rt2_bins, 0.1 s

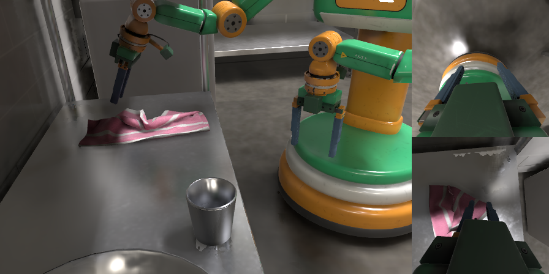R 425 -475 359, 22 -35 -91, -84 -55 1, 28. L 224 -40 266, 0 0 -100, 0 -100 0, 80. Camera 901 220 682, -66 -57 -49, -63 77 -4

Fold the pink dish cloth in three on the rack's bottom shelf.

0 126 128 129 130 129 149 167 128 128 128 128 128 128 0
